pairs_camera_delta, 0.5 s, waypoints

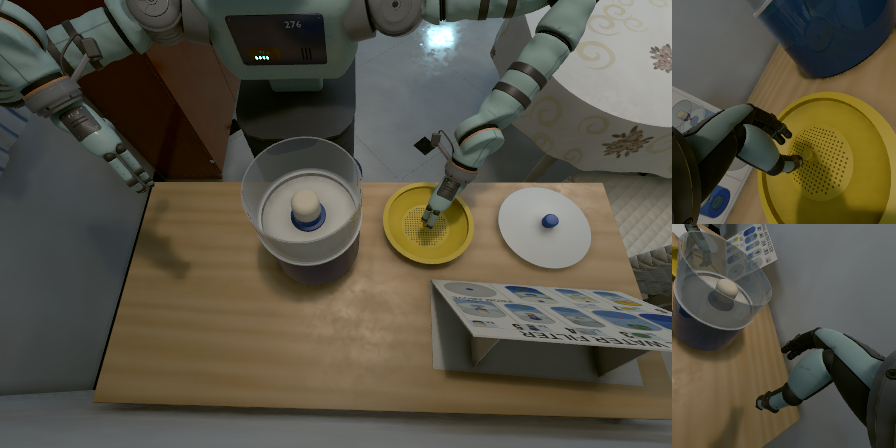R -322 -90 537, 4 40 91, 64 69 -33, 67, tips 13 -1 104, 18 79 105, 3 79 105. L 221 -24 780, 4 40 91, 51 -80 33, 27, tips 13 -20 104, 18 -59 105, 4 -60 105. Base. Camera 783, -4 -41 -91

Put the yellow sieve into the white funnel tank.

R: position x=+0 y=+1 z=+0 rotation rx=+0.1 ry=-0.1 rz=+0.0 grip=-1 thumb thumb_x=+0 thumb_y=+0 thumb_z=+0 index index_x=+0 index_y=+0 index_z=+0 middle middle_x=+0 middle_y=+1 middle_z=+0 | L: position x=+2 y=+13 z=+28 grip=+1 thumb thumb_x=+0 thumb_y=+0 thumb_z=+0 | base forward=+0 left=+0 turn_left=+0.0
